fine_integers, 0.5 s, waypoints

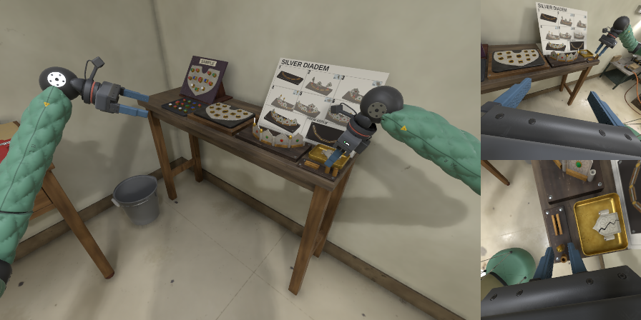R 723 -241 58, 21 28 -94, 81 -59 0, 28. L 790 347 194, 34 -85 -39, -93 -35 -4, 110. Camera 149 6 449, 82 5 -58, 6 -100 0
72262,-24055,5801,-26245,-13327,-4738,2791,78969,34711,19391,18062,-12851,12293,11000

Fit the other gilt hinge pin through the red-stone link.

72254,-23948,5446,-26212,-13372,-4713,2791,78938,34662,19420,18065,-12861,12293,11000
